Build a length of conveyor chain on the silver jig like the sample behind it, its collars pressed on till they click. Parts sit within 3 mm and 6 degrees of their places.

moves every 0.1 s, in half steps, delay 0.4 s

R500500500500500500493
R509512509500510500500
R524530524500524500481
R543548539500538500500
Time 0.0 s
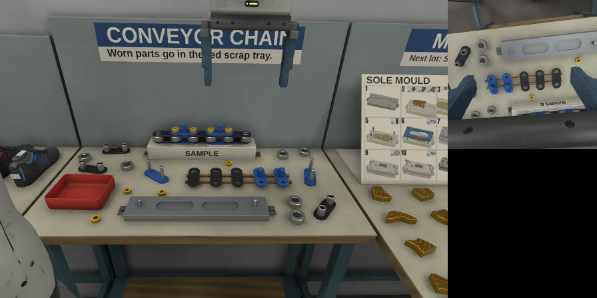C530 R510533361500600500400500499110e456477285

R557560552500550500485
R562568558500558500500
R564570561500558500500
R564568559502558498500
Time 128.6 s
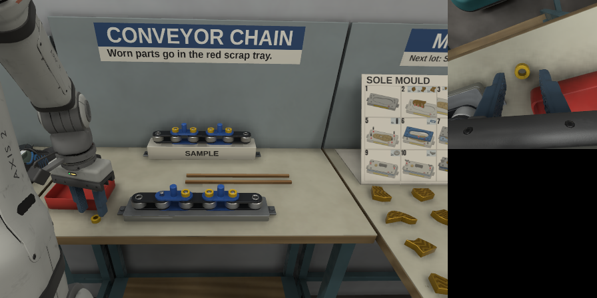C530 R431607364500600500403500523039e449480304

hold
hold
hold
hold
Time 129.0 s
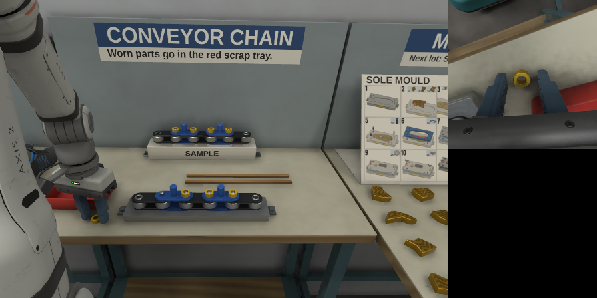C530 R431613365500600500403500523031e448481309

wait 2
R502478494500510500500
R507452490500524500500
R519430485500538500500
R535420486500548500500
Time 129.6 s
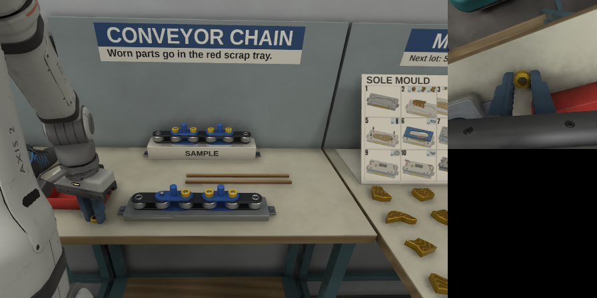C530 R431613365500600500403500523019e447481310

R557426494500554500500
R574442503498556498500
R585462516498558498500
R593478524500556498500
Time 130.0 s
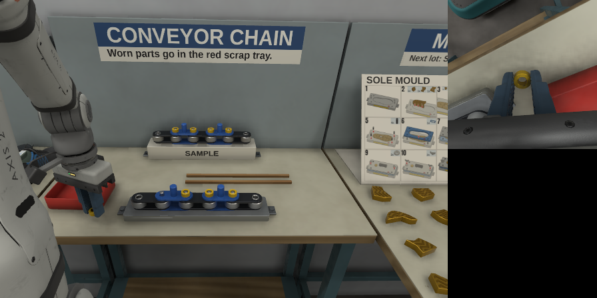C530 R433604363500600500408500539019e451479300

R592492532500556498500
R585504540500554498500
R563510540500542498500
R540510535500530500500
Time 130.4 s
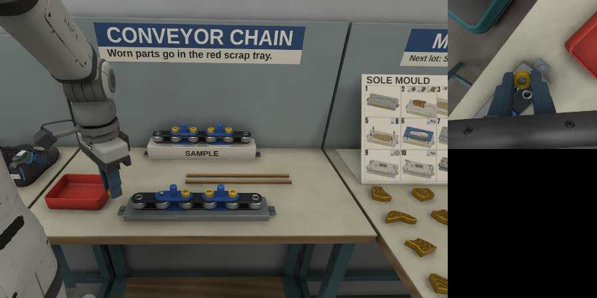C530 R447591364500600500432500573019e455477289

R519508521500516500500
hold
R500500500502500498500
hold
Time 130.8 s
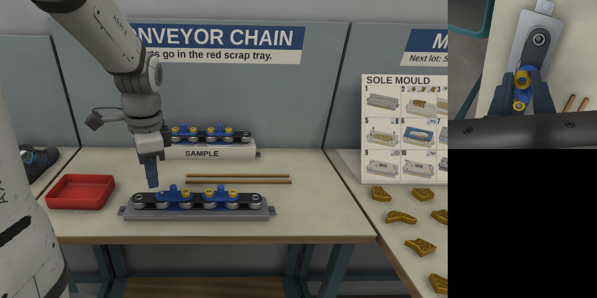C530 R463590370500600500462500592019e457478296

R500500500
R500502500
R500514500
R502526500
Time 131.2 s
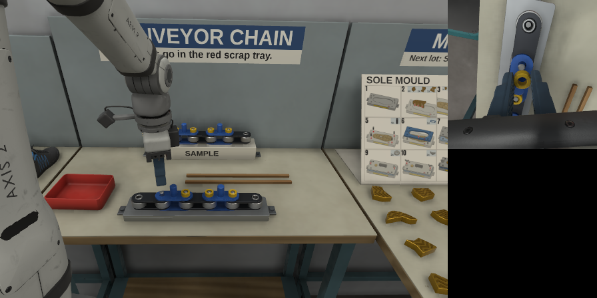C530 R467591374500600500471500596019e457478299

R502532500
R500532500
R500524500
R500518500
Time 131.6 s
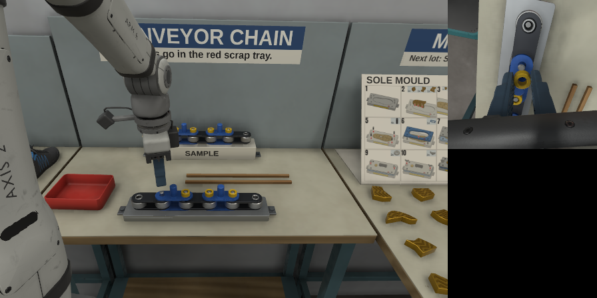C530 R467593374500600500471500596019e457479300

R500514498
R500520500
R500520502
R500518502500500500500
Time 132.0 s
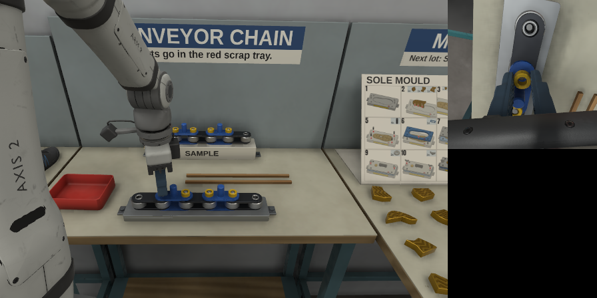C530 R467599374500600500471500596019e458479304

hold
hold
R500510500
R500502500500500500512
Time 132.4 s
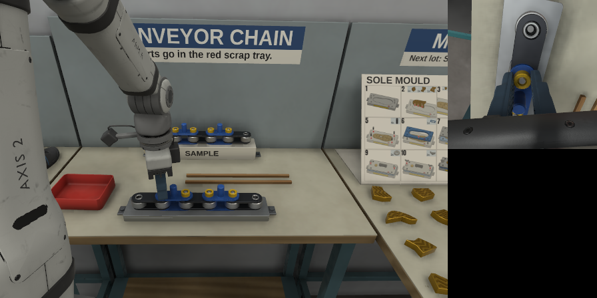C530 R467601374500600500471500596019e458480306

R500500500
hold
hold
hold
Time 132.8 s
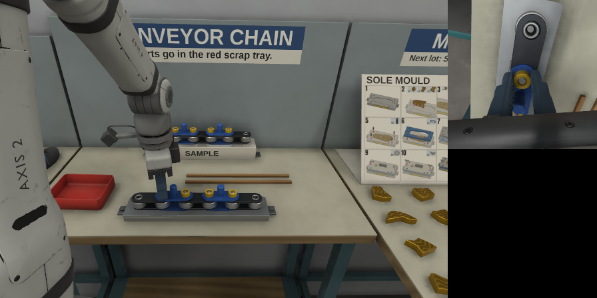C530 R467601374500600500471500596019e458480306

hold
R500494502
R500474502
R500446500500500500518
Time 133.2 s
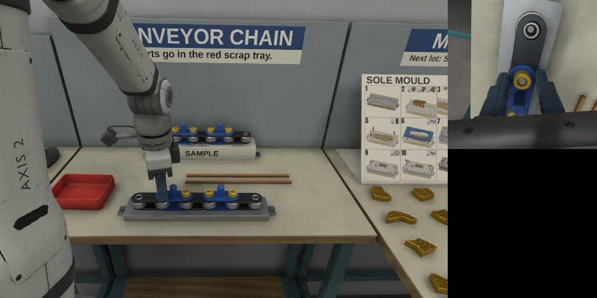C530 R467601374501600500471500596031e458480305

R500420494
R501402492500500500540
R501396484500500502539
R500400474
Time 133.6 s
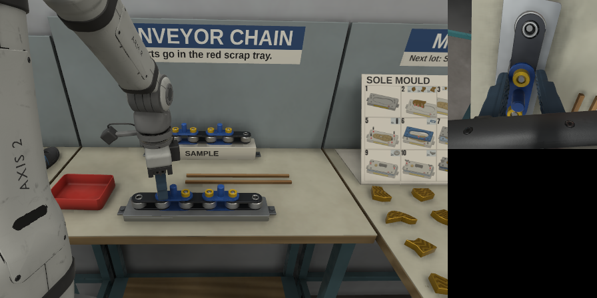C530 R467599374500600500471500596031e458479304

R501416452498500500500
R502436436
R502468436
R500498448
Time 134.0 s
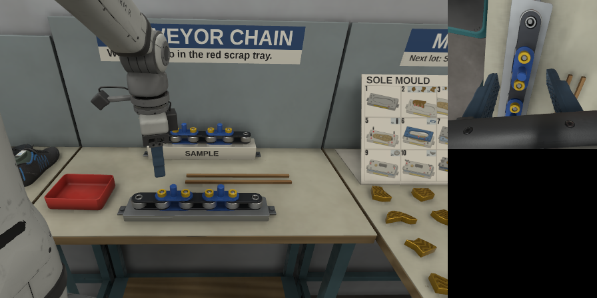C530 R467582373500600501471500596055e456477290

R500508470
R501504490
hold
hold
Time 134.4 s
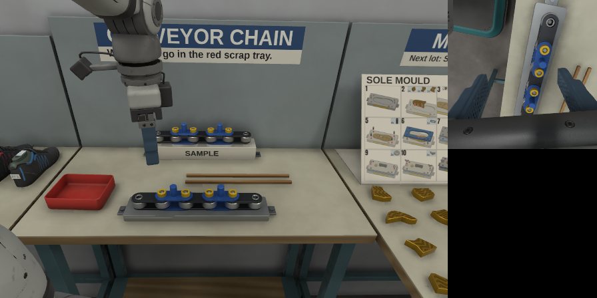C530 R468565360500600500471500596080e453478273

hold
hold
hold
hold
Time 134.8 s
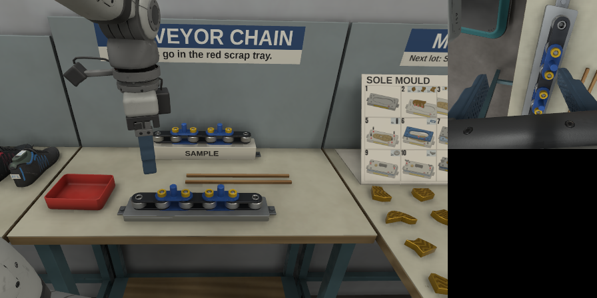C530 R468566356500600500471500596080e453478269

hold
hold
hold
hold
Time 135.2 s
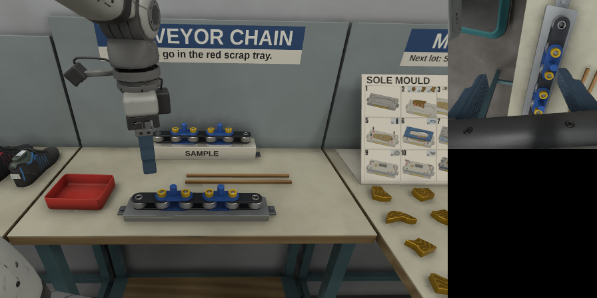C530 R468566356500600500471500596080e453478269

hold
hold
hold
hold
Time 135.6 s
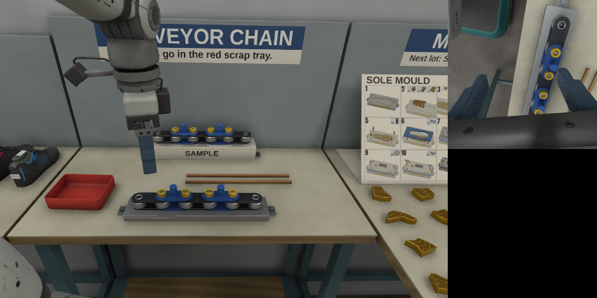C530 R468566356500600500471500596080e453478269

done
